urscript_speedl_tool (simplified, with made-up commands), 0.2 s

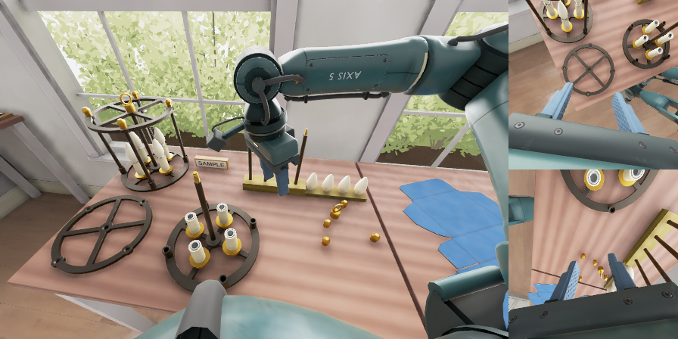R 44 275 279, 19 98 2, -45 7 89, 46. L -511 159 241, 29 91 31, 72 0 -69, 64. Base. Camera 514, 0 66 75, 100 0 0

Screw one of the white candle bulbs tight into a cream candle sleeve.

right: speedl(in_tool([-0.224, 0.046, 0.029, 0.13, 0.26, 0.64]), a=5)
right: rq_move(147)
left: speedl(in_tool([0.000, 0.000, 0.000, 0.00, 0.00, 0.00]), a=5)
left: rq_move(108)
set_base([0.000, 0.000, 0.00])
